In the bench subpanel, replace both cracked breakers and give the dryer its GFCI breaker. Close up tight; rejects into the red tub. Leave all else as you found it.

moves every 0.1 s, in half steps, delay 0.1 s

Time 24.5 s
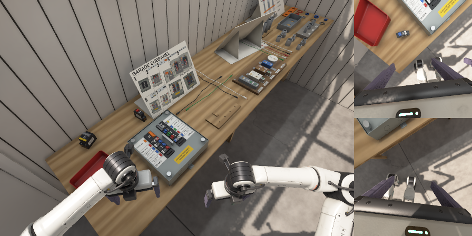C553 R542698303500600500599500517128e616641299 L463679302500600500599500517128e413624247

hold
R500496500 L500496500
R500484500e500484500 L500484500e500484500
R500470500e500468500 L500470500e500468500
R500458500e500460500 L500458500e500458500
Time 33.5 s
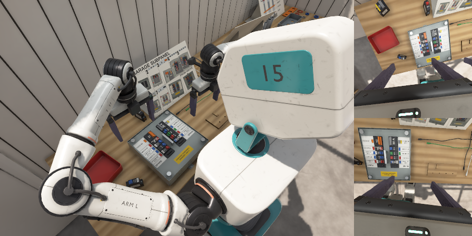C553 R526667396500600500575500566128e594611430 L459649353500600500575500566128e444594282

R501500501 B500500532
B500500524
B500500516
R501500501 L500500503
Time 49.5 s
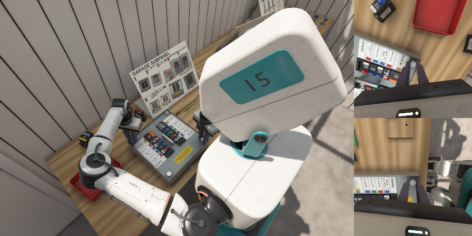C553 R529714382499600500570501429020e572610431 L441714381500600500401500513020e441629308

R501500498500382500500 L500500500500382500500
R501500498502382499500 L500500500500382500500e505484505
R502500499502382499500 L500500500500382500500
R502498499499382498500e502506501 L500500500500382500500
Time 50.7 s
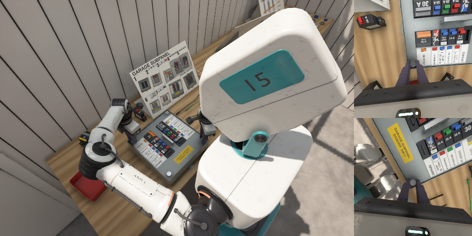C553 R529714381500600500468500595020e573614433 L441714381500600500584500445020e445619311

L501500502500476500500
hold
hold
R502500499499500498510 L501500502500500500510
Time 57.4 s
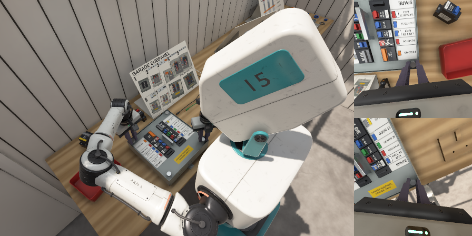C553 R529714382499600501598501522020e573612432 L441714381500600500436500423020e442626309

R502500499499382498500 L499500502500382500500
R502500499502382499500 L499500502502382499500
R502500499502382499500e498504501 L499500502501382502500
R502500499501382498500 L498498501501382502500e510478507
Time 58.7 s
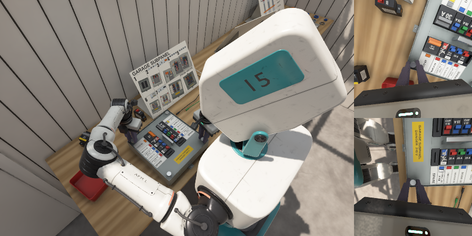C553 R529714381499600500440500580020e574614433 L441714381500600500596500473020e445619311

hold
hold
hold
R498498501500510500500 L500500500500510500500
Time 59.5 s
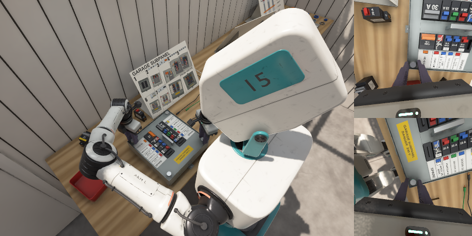C553 R529714381500600500463500593030e574614433 L441714381500600500586500449030e444620311

R500500500500618500500e497492497 L500500500500618500500
R500500500498618501500 L500500500500618500500
R500500500498618501500e499494496 L500500500500618500500
R500502500500618500500 L500500500500618500500
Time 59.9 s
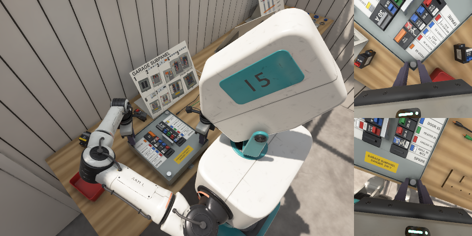C553 R529714381499600500559500581030e573612432 L441714381500600500503500400030e443624309

R500500500500618500500e497492497 L500500500500616500500
R500500500498618501500 L500502500500616500500
R500500500498618501500e499492496 L500500500500618500500e499506496
R500502500500618500500 L500500500500618500500
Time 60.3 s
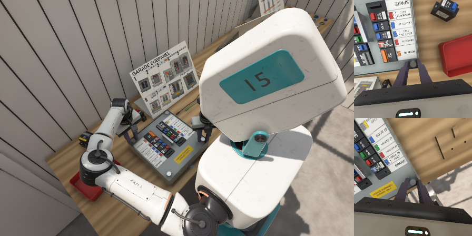C553 R529714381500600500600500505030e573611432 L441714381500600500424500435030e442627308

R500500500500618500500 L500500500500618500500
R500500500500618500500e499492496 L500502500500618500500
R500500500500618500500 L500500500500618500500
R499500498500618500500e499486496 L499500498500618500500
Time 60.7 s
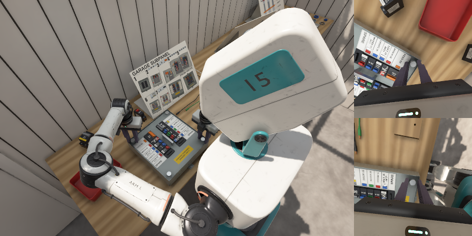C553 R529714382500600500566500425030e572609431 L441714381500600500402500519030e441629308

R501500498501618502500 L500500500500618500500
R502500499500618500500 L501500502500618500500
R500500500500618500500e499490496 L500500500498618501500e501504502
R498500501500618500500 L500502500498618501500
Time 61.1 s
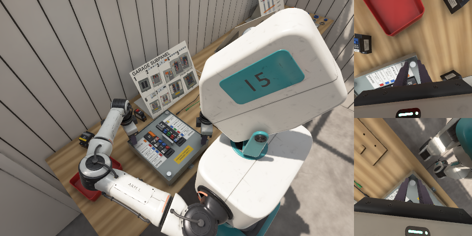C553 R530714381500600500493500400030e572608430 L441714381500600501444499583030e440631307

R500500500500616500500e496490493 L500500500500618500500
R501500502500618500500 L500502500500618500500
R500500500500618500500e498486492 L500500500500618500500
R500500500501618502500 L500500500498618501500
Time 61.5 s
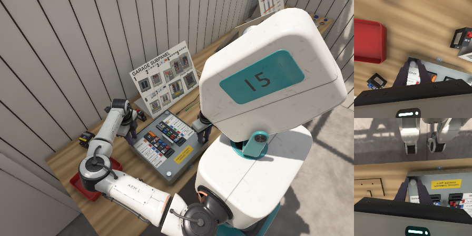C553 R529714381500600500412500452030e571605429 L441714381500600501541500591030e440633307

R500500500500618500500 L500500500498618501500
R500500500500610500500e493488491 L500500500500608500500
R500500500500568500500 L500500500500568500500
hold
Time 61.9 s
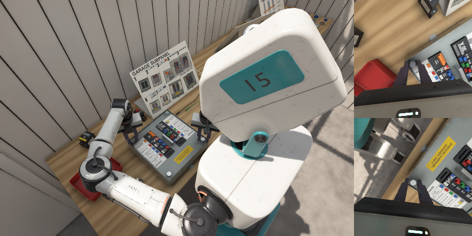C553 R529714381500600500407500537030e570603427 L441714381500600500596500528030e440635307

R500502500500504500500
L501500502500500500500
R500500500
L500500500
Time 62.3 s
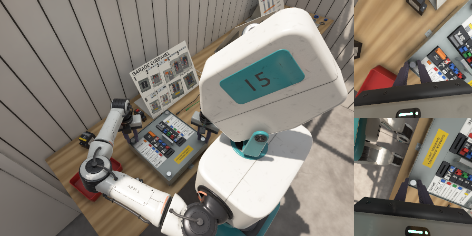C553 R529714381500600500412500547030e570602426 L441714381500600500598500518030e440635307

R500500500500498500486 L500500500500500500486
R500500500
hold
hold
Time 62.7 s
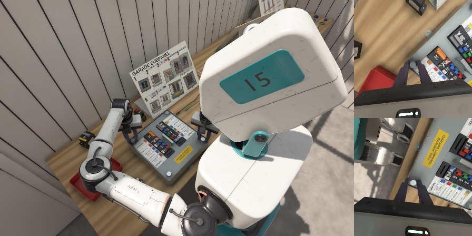C553 R529714381500600500411500546030e570602426 L441714381500600500598500517030e440635307

hold
hold
R502500499500492500494 L502500499500492500500
R502500499499452498500 L502500499500450500495
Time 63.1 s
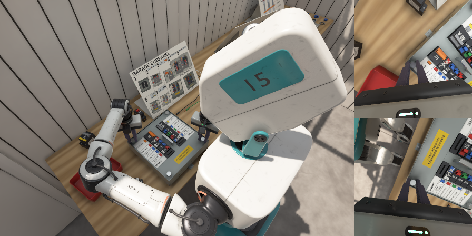C553 R529714381499600500411499546021e570602426 L441714381500600500598500518020e440635307

R502500499499406498500 L502500499500406500500e502488499
R502498499500386500500e506508507 L502500499500386500500
R502498499500382500500 L502498499500382500500
R502498499500382500500 L502498499500382500500
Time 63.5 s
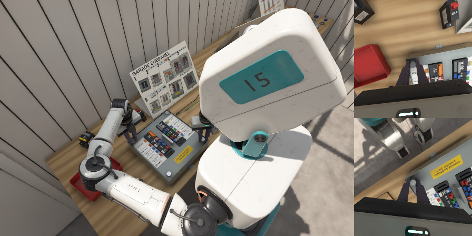C553 R529714381500600500402500478020e571604428 L441714381500600500564500577020e440633307

R502498499500382500500e506506507 L502498501500382500500
R502498499500382500500 L502498501500382500500
R502498499500382500500 L502498501502382499500
R502498499500382500500e504508505 L502498501502382499500
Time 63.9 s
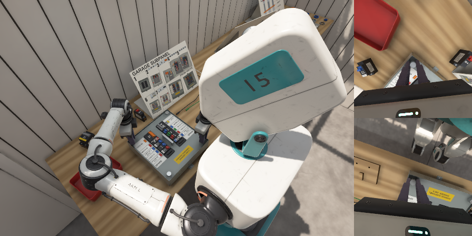C553 R529714382500600500456500410020e571607429 L441714381500600500479500598020e440632307

R502498499500382500500 L502498501502382499500
R502498499500382500500 L502498501502382499500e502486501
R502496499500382500500 L503496503500382500500
R502496499502382499500e501504502 L501496504500382500500
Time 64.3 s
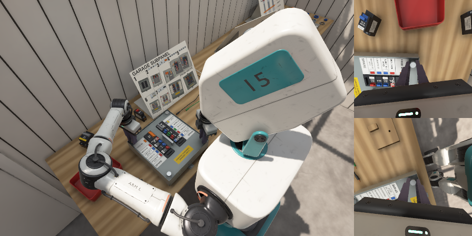C553 R529714382500600500543500410020e572609431 L441714381500600500411500545020e441630307

R502496499502382499500 L501496504502382501500
R501496498502382499500e501502502 L501496504502382501500
R502496499500382500500 L501496504502382501500
R502496499500380500500e503504503 L501496504502382501500
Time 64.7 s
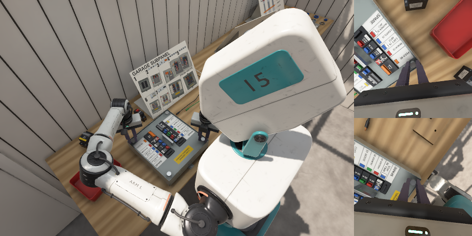C553 R529714382500600500597500477020e573611431 L441714381500600499409500458020e441628308

R502496499500380500500 L499496502502382501500
R502496499502382499500 L499496502501382502500
R502496499502382499500e502502499 L499496502501382502500e506480507
R502494499500382500500 L499494502502382501500
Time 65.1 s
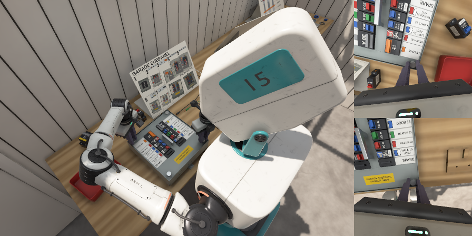C553 R529714382500600500578500562020e573613432 L441714381500600500476500403020e442625309

R502494499500382500500e504502501 L499494502501382502500
R502494499502382499500 L498494501500382500500
R502496499500382500500 L500498500502382499500
R500500500499382498500e501504502 L500500500500382500500
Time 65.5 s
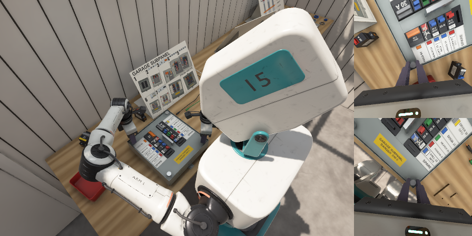C553 R529713381499600500512500599020e574613433 L441713381500600500551500414020e444622310

R500500500502390499500 L500500500500390500500
R500500500502432499500 L500500500500432500500
R500500500500476500500 L500500500500476500500
hold
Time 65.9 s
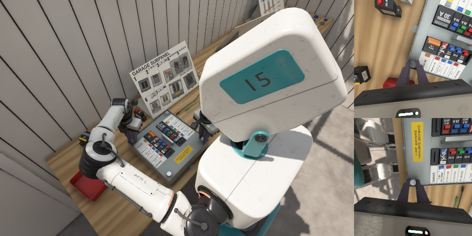C553 R529713381500600500441500580020e574614433 L441713381500600500596500472020e445619311

hold
R500500500500502500512 L500500500500500500512
hold
R500500500500500500500
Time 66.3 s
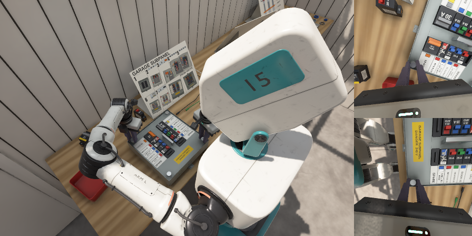C553 R529713381500600500441500580020e574615433 L441713381500600500596500473020e445619311

hold
hold
hold
R500498500500508500500 L500498500500508500500
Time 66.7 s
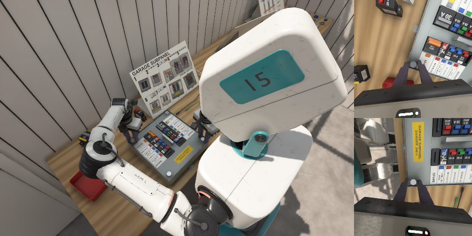C553 R529713381500600500441500580032e574615433 L441713381500600500596500473032e445619311

R500496500500548500500 L500496500500550500500
R500492500500592500500e503486497 L499492498500594500500
R498486501500612500500e502480493 L501486498500612500500
R497482503500614500500e507480494 L503482495500616500500
